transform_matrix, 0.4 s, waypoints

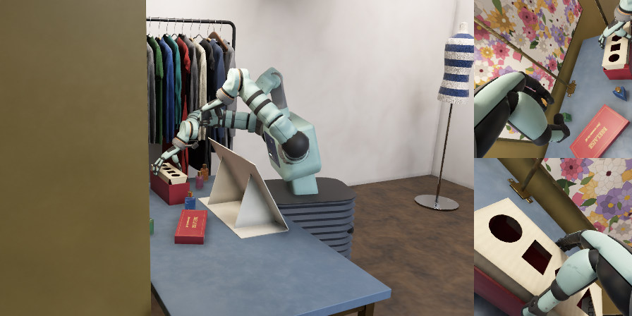R 593 26 102, 0 3 -100, 96 29 1, 81, tips 13 -15 101, 18 93 102, 3 94 103. L 461 342 360, 0 0 -100, -94 34 0, 11, tips 15 -23 90, 14 -56 92, 5 -36 62. Base. Camera 670 1953 707, -18 -95 -27, -98 18 3
right matrix: -0.291 0.957 0.001 0.593 0.956 0.291 0.029 0.026 0.028 0.009 -1.000 0.102; gripper: 0.081; thumb: 0.013 -0.015 0.101; index: 0.018 0.093 0.102; middle: 0.003 0.094 0.103
left matrix: -0.340 -0.940 0.001 0.461 -0.940 0.340 -0.004 0.342 0.003 -0.002 -1.000 0.360; gripper: 0.011; thumb: 0.015 -0.023 0.090; index: 0.014 -0.056 0.092; middle: 0.005 -0.036 0.062
base: 0.000 0.000 0.000

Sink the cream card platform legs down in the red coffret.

right matrix: -0.356 0.934 0.005 0.591 0.934 0.356 -0.006 0.024 -0.007 0.002 -1.000 0.137
left thumb: 0.014 -0.023 0.091
